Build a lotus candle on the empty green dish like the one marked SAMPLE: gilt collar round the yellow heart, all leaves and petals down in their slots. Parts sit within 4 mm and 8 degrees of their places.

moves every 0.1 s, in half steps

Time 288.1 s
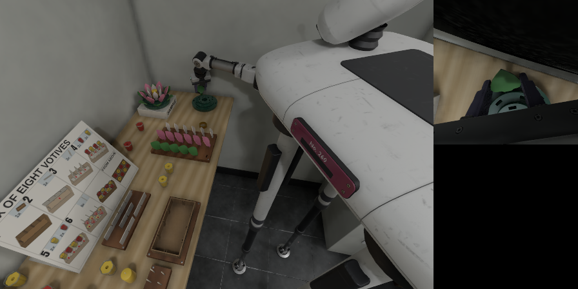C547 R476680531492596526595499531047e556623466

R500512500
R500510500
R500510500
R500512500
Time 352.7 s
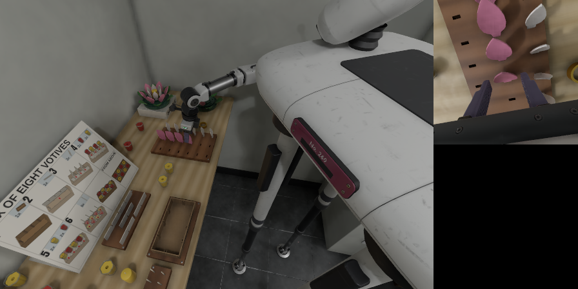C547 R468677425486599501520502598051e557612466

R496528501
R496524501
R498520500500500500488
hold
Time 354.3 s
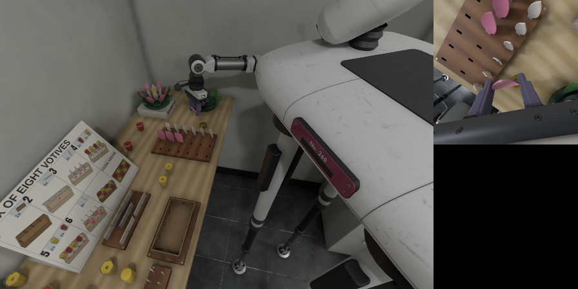C547 R476657451489599488431501573041e571610467

R537492597498396500500e515518501
R537500598498394500500e504516501
R538504600498394500500e494510499
R539512600498394500500e488508501
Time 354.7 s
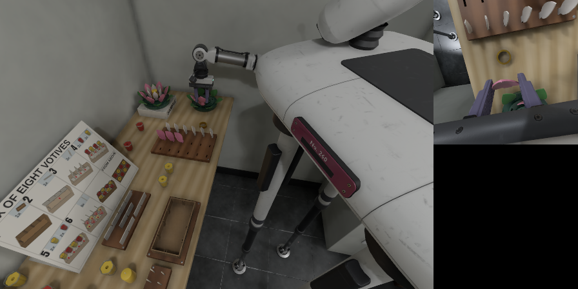C547 R484657472499598481400501506041e572613467

R541522606500394498500e484504499
R542530610500396498500e478500501
R538548604500406498500e476494501
R534560593500422498500e481494498
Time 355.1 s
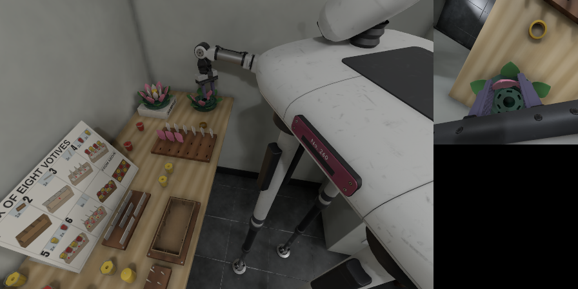C547 R492665494512598483420500440041e568613467

R521560563502446500500e484506501
R511550532502470500500e494518499
R502528510502486500500
hold
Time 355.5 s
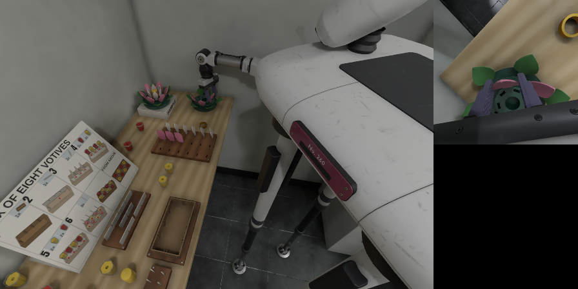C547 R495674500515598486434500425041e566616467

hold
hold
hold
R500504502498500500500
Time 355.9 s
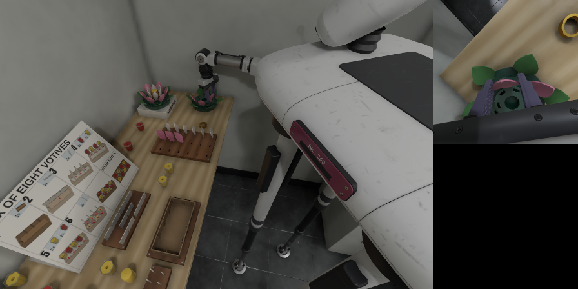C547 R494674500515598487434500425041e566615467

R502508502
R502510502498500498500
R502512500
R500512500
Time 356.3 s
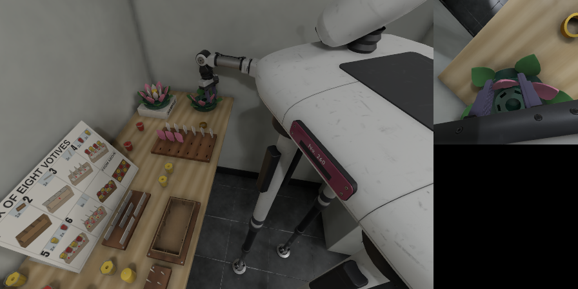C547 R495676500516598485434499425041e566617467

R500512500
R500510500
R500510500
R500510500
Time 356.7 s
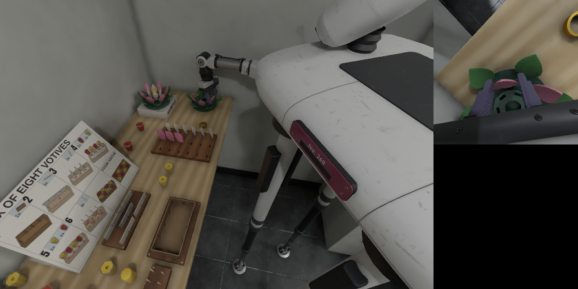C547 R495678500516598485433499425041e566618467

R500512500
R500512500
R500510500
R500506500
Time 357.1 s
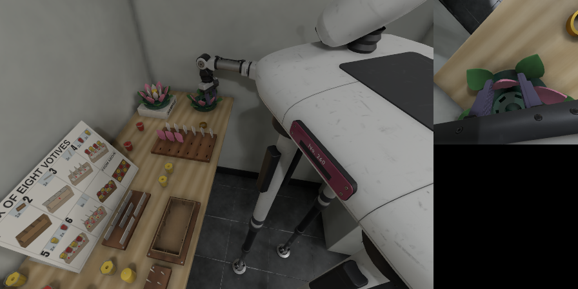C547 R495680500516598485433499425041e566619467

hold
hold
R500500500500500500510
hold
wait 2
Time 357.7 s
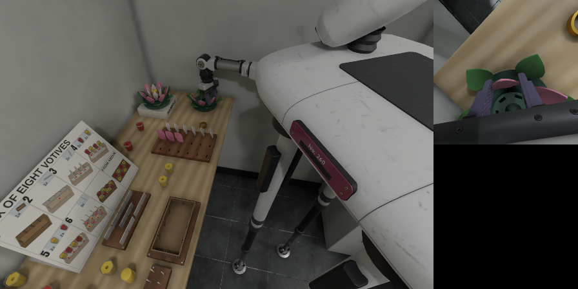C547 R495680500516598485433499425050e566619467

hold
hold
R500498500
R496482503
R492460502500502500500
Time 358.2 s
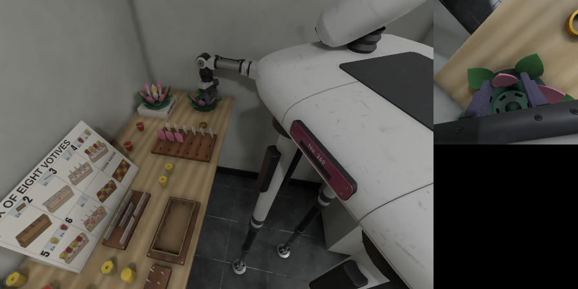C547 R495679500516598485433499425051e565619467

R478436482500522502500e492470500
R464424456500548502500e496460499
R453430424502576502500e506456499
R446450401504594501500e516466499
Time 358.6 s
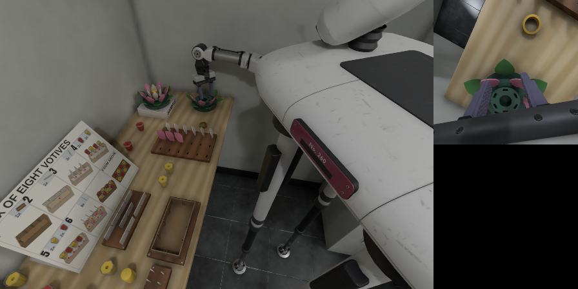C547 R487664489508598482410500457051e565611467

R446470391504606501500e522476497
R447480393502610502500e518482498
R450488400502610502500e512480498
R454492406502608502500e505472497
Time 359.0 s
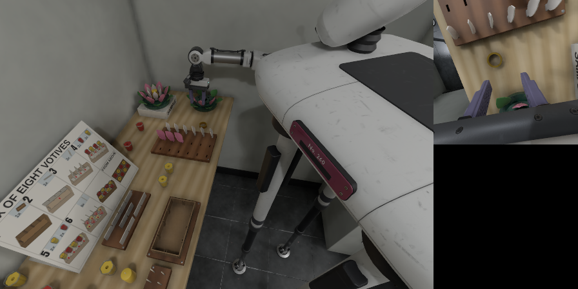C547 R476660467495599484406501533051e568606466

R455500405500606500500e499474496
R454504406500606500500e482466494
R454510406500606500500e472464492
R455516403500604500500e457462489
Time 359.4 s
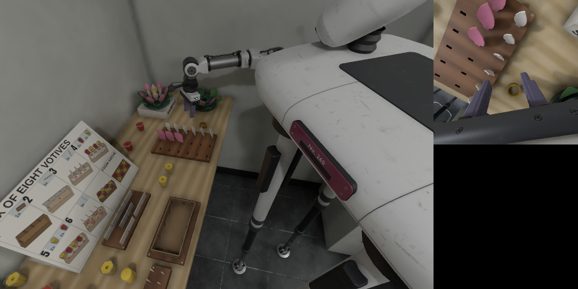C547 R467661448486599492455501589051e565599465

R455524401500600500500e442464486
R454540408500590500500e425476483
R456554419498574500500e423490484
R470554447498550500500
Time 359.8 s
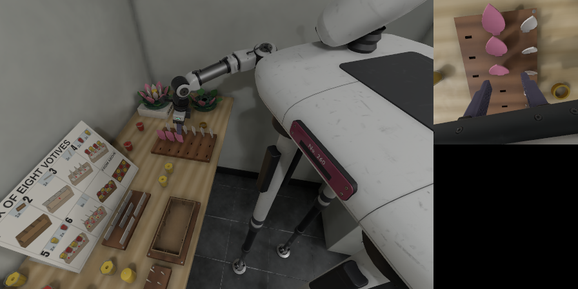C547 R458670429486599500512502599051e551594461

R485544477498528500500
R495526495
hold
R500500500500500500500
R500500500
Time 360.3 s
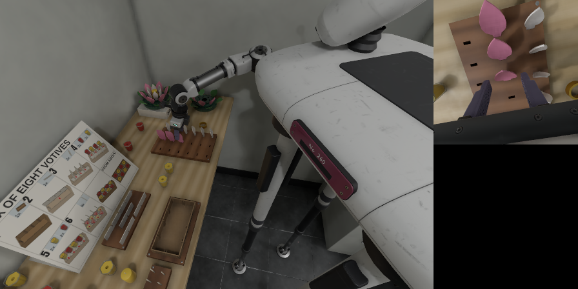C547 R457675428486599501520502598051e547596461

R500502500
R500512500
R498520500
R498526500
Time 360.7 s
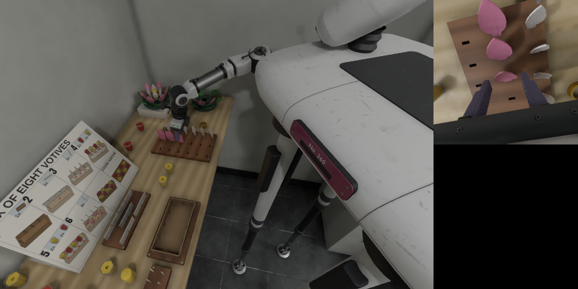C547 R457676428486599501520502598051e546597461

R496528501
R496526501e494506499
R498520500500502500488e496502499
hold
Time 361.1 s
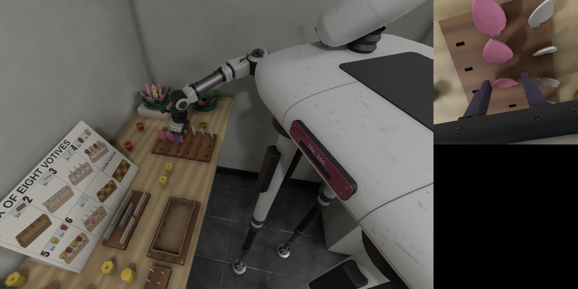C547 R456682428486599501521502598051e545599461

R500502500
hold
hold
hold
R500498500
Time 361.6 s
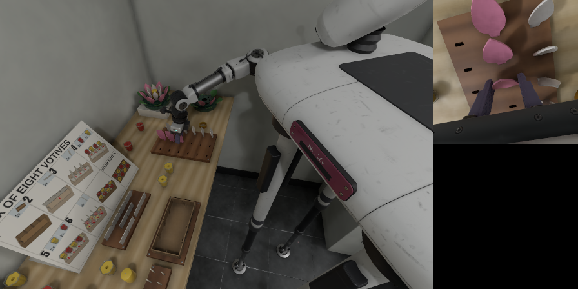C547 R456682428486599501521502598041e545600461

R500482500
R501462504500502500500
R511440522500518500500
R522428548500538502500e540454498
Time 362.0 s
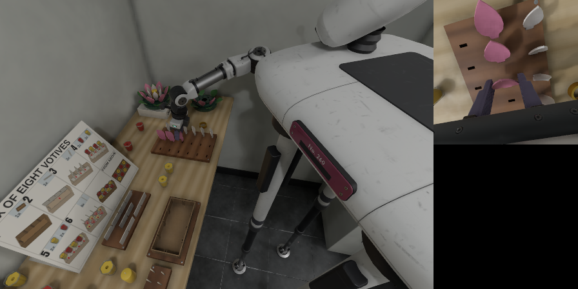C547 R457675429486599502525502597041e547596461

R537432580500560502500e560460502
R547446605502578502500e565486509
R553462618502592502500
R556472619502602502500e557506508
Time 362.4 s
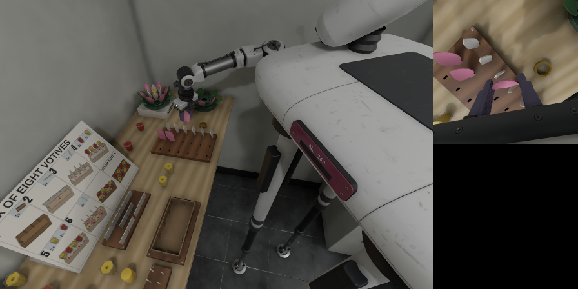C547 R466663450488599510571501570041e560591462

R557480617502606502500e546508507
R555486615502608502500e533498501
R555490613504608501500e522488497
R556496611504608501500e512490498
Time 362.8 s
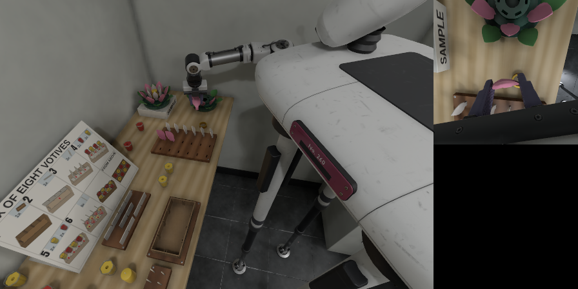C547 R477660474499599517600501500041e567591463

R558500612504608499500e504496499
R558506612502606500500e496502501
R556514613502602500500e491514504
R556524611504592499500e485524507
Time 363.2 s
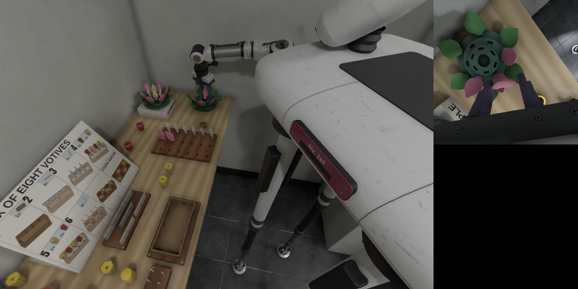C547 R488661494511598514578500437041e567592463

R549538598504576499500e481530508
R539548580502558500500
R523548550502536500500
R511542522502518500500
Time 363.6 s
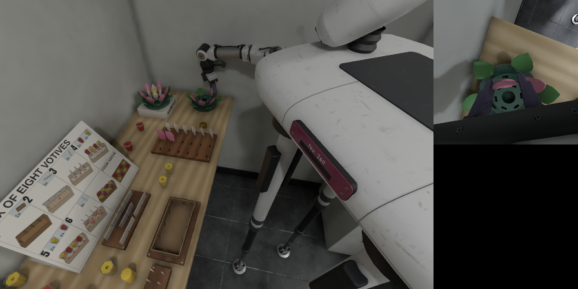C547 R498671514519598506535500406041e564599465

R501524506500506500500
R498508500500502500500
hold
hold
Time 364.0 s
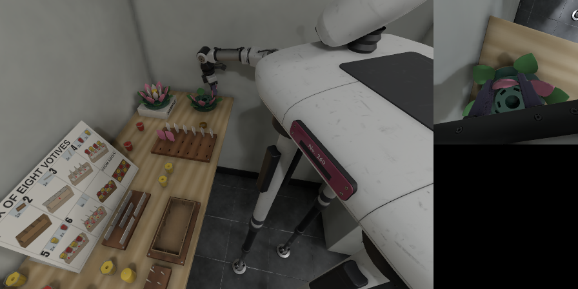C547 R498674515519598506531500405041e563601465

R500500500
R502504502
R502508502
R502510502
R500510502
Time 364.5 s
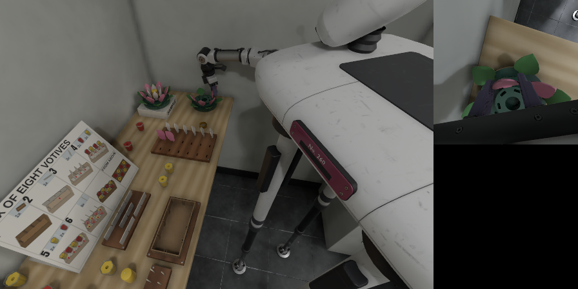C547 R498675515519598506532500405041e563602465

R500510500
R500510500
R500510500
R500510500
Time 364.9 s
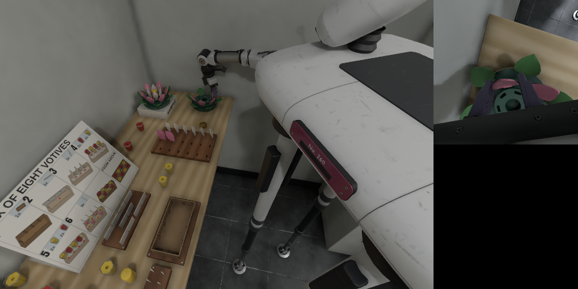C547 R498677515519598506532500405041e563603465

R498510500
R500510500
R500510500
R500510500
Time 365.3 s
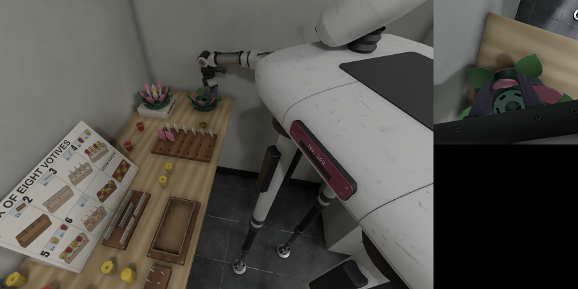C547 R498679515519598506532500405041e563604466

R500510500
R500510500
hold
hold
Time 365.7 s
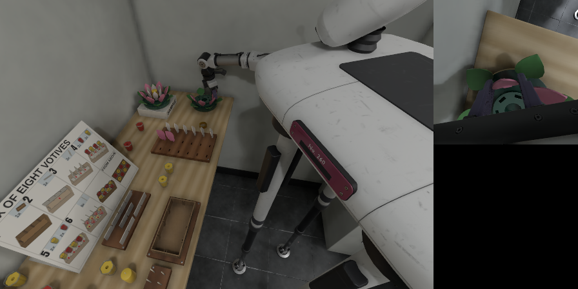C547 R498681515519598506532500405041e563605466

hold
R500500500498498500510
hold
R500500500500500500500
hold
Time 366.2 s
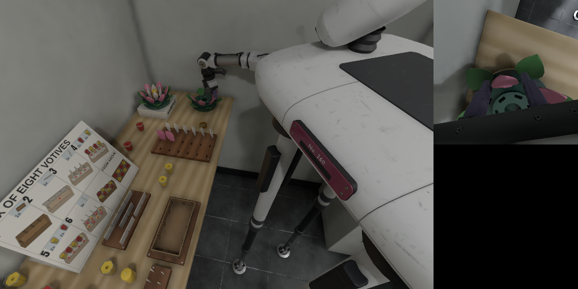C547 R498681515519598506532499405051e563606466

R498490500
R494472499e495478495
R483450485500490500500
R470434465500474500500
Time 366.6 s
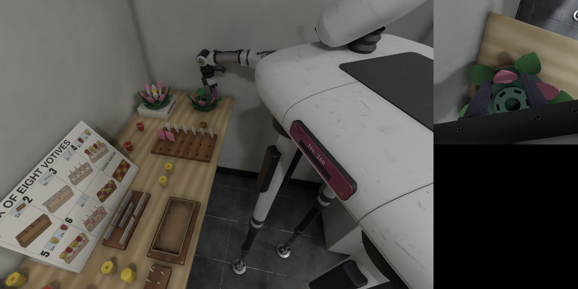C547 R497676514519598506534499406051e562602465

R457432440500452500500
R445442415500432500500e506456491
R435458397498414500500e504462491
R432472390498402500500e501476494
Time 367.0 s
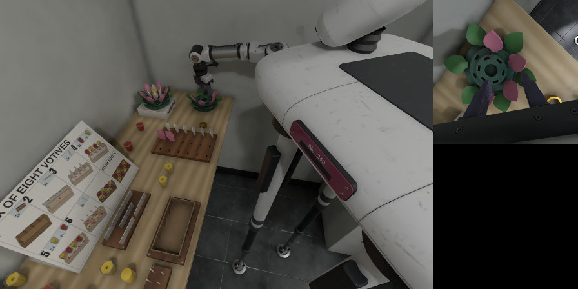C547 R486663498513598514573500431051e564593463

R431482388496396501500e495484495
R434488389496392499500e491494498
R434492389496392499500e485502499
R434498389496392499500e480514502
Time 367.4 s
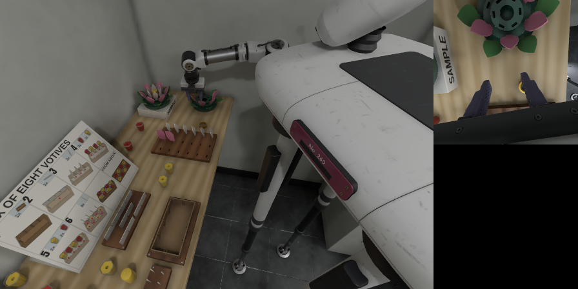C547 R472660475500599517600500502051e562591462

R436504389496390499500e470520502
R435510385496390499500e459522500
R434518383498396498500e444526497
R434524381498402498500e436532495
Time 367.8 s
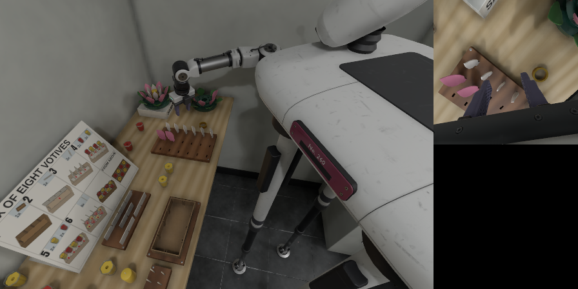C547 R458661451488599510569501572051e553596462

R438536392498416498500e431536492
R446548407498432498500e434538489
R460552437498454498500e449534490
R475548468500474500500
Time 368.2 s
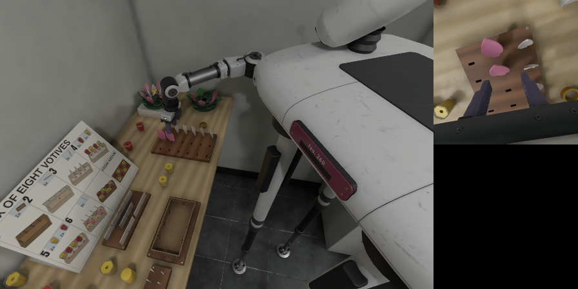C547 R447670431486599502526502597051e540603460

R490534490500488500500
R498516498
hold
R500500500
hold
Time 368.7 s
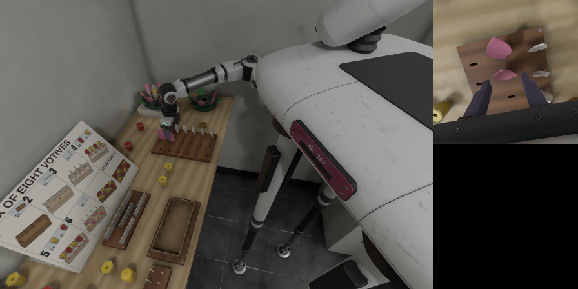C547 R446675430486599501521502598051e538606460

R500506500
R498516500
R496524501
R494528501
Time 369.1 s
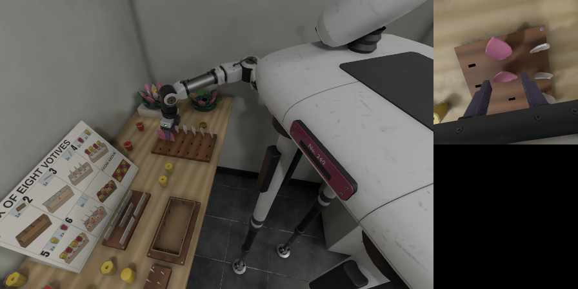C547 R446677430486599501521502598051e538607460

R496526501
R498522500
R498514502500500500488
hold
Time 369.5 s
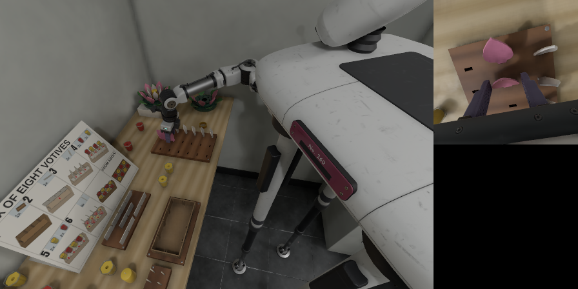C547 R445682430486599501521502598051e537610460

hold
R500500500
hold
hold
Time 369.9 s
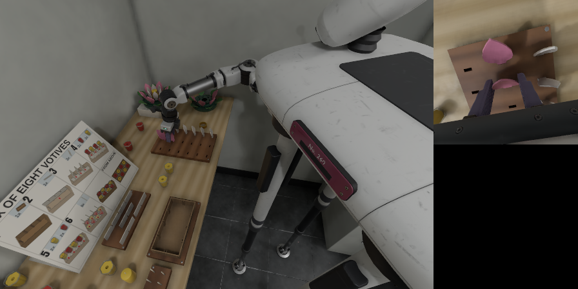C547 R445682430486599501521502598041e537610460

R500490500
R500472500e504480499
R507448513500506500500e510468500
R516430537500516500500e530464506
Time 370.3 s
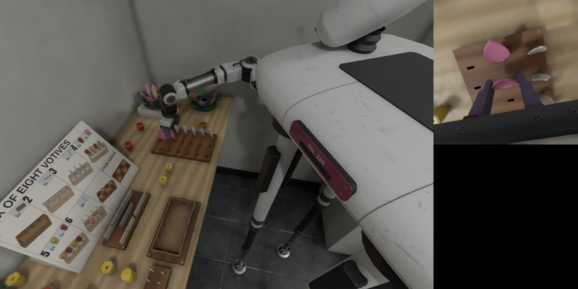C547 R446675432486599502523502597041e538607460

R529428570500530502500e547464510
R543442599500540502500e564464513
R551458616500550502500e566472513
R555468623500556502500e566478511
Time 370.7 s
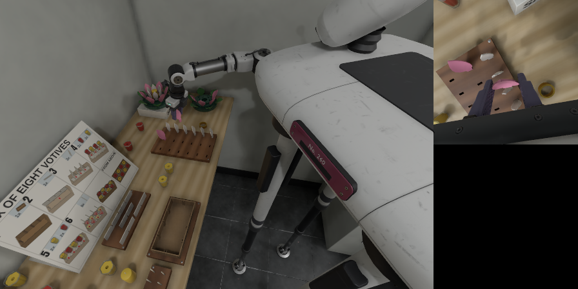C547 R454664453486599506552502585041e550600463

R555476625502562502500e557482506
R555482627502566502500e548486504
R555488625504568501500e539488502
R557494625504568501500e531492502
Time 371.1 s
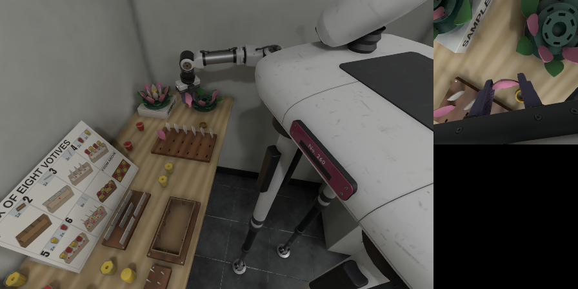C547 R466660480490599514586501552041e561597464

R557500625504566501500e523498501
R557504627504564501500e513500501
R557510625504562499500
R557518623502558500500
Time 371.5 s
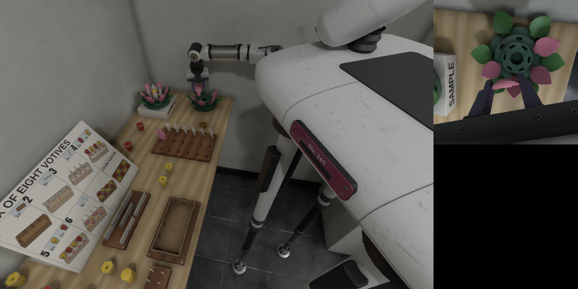C547 R478662506498598518600500508041e564597464

R553532614502548500500
R545544599504538499500e483532506
R531548571504526499500e484528503
R516546539502516500500e486526503
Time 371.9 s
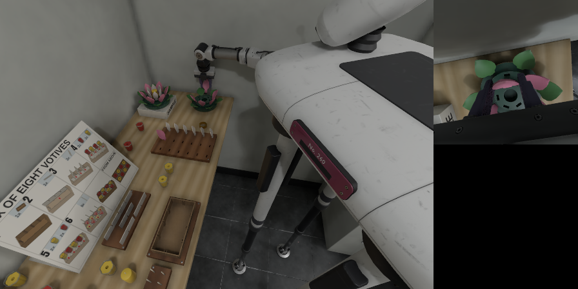C547 R486671524504598519598500482041e561604465

R505534515e494518501
R499516504
hold
hold
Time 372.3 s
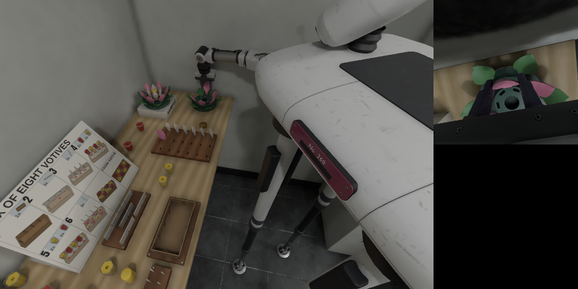C547 R487674525504598519598500481041e560606466

R500500498
R500502500500502500500
R498506502
R499510504500500498500
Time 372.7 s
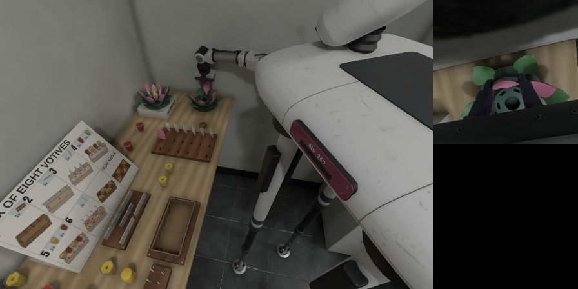C547 R486675526504598519598500480041e559606466

R498512502
R500510502
R500510500
R500510500
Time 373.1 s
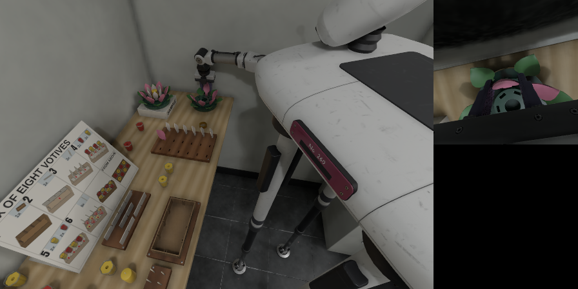C547 R486677526505598519598499480041e558608466

R500512500
R500512500
R500512500
R500510500
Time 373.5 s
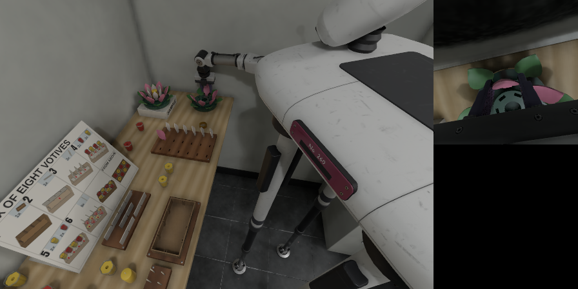C547 R486679526505598519598499480041e558609466

R500510500
R500510500
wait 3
R500500500500500500510
hold
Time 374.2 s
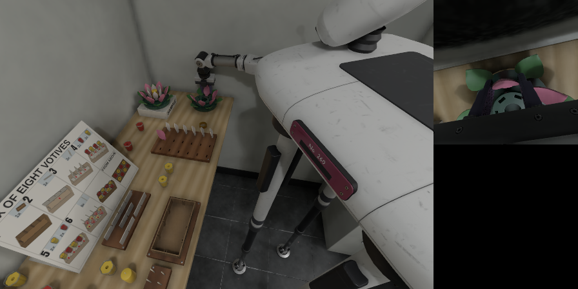C547 R486681526505598519598499480041e558610466

hold
hold
hold
hold
R500492498
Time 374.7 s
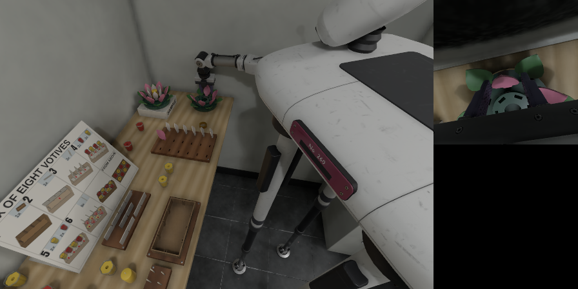C547 R486681526505598519598499480051e558610466

R499474494
R490456480500496500500
R476448454498486500500e507464496
R460452425498474500500e511456494
